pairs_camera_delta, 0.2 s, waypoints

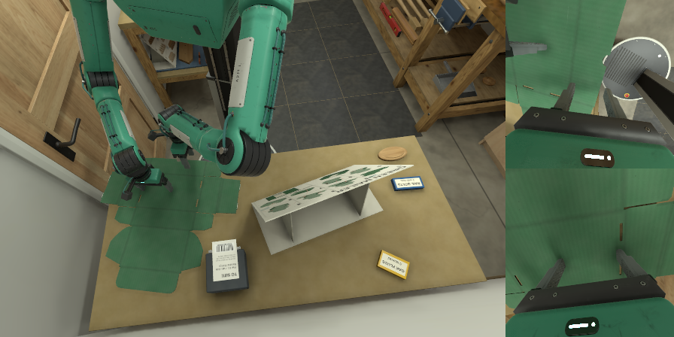R -366 75 958, 6 47 88, -100 -3 8, 100. L -247 -36 978, 5 60 80, 8 -80 60, 56. Base. Camera 876, -6 -46 -89

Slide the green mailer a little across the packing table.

R: position x=+1 y=+11 z=-12 rotation rx=+0.6 ry=+0.3 rz=+0.2 grip=+1 | L: position x=+1 y=+4 z=+5 rotation rx=-1.7 ry=+0.8 rz=+0.9 | base forward=+0 left=+0 turn_left=+0.0
